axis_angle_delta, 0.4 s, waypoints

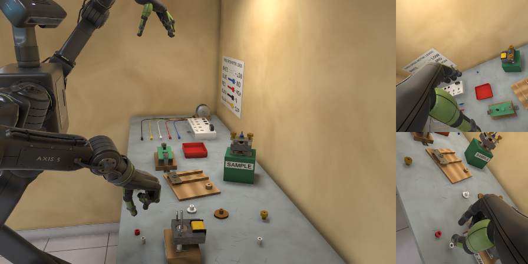R 300 -361 91, -1 9 -100, 86 51 4, 10, tips 15 29 125, 15 64 126, 6 43 74, -10 40 66, -22 39 60. L 422 57 516, 0 0 -100, -99 -14 0, 96, tips 15 12 123, 21 -106 124, 4 -106 125, -13 -107 122, -28 -104 102. Base. Camera 234 -1060 530, 28 91 -32, 96 -29 2

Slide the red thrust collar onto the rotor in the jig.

right position: -1.3 1.2 -5.2; rotation: 0.16 0.09 0.98 11.3; gripper: 0.9; thumb: 0.0 0.0 0.0; index: 0.0 0.0 0.0; middle: 0.0 0.0 0.0; ring: 0.0 0.0 0.0; little: 0.0 0.0 0.0
left position: 0.2 -0.1 -0.1
base: 0.0 0.0 0.0
